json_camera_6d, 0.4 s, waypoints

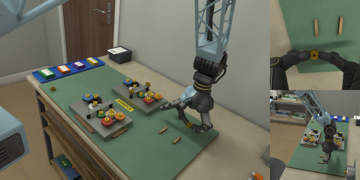R 213 140 799, -10 83 55, -60 -49 63, 17, tips 0 -23 157, 30 126 156, 0 17 159, -30 124 157. Camera 596, 10 -84 -54
{"arm": {"position": [0.213, 0.140, 0.799], "rotation": [-0.794, 0.266, -0.546, -0.599, -0.488, 0.634], "gripper": 0.017, "thumb": [0.000, -0.023, 0.157], "index": [0.030, 0.126, 0.156], "middle": [0.000, 0.017, 0.159], "ring": [-0.030, 0.124, 0.157]}}

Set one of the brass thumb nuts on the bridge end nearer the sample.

{"arm": {"position": [0.068, 0.064, 0.818], "rotation": [-0.794, 0.262, -0.548, -0.599, -0.488, 0.635], "gripper": 0.003, "thumb": [0.000, -0.019, 0.155], "index": [0.030, 0.127, 0.154], "middle": [0.000, 0.008, 0.155], "ring": [-0.030, 0.124, 0.157]}}
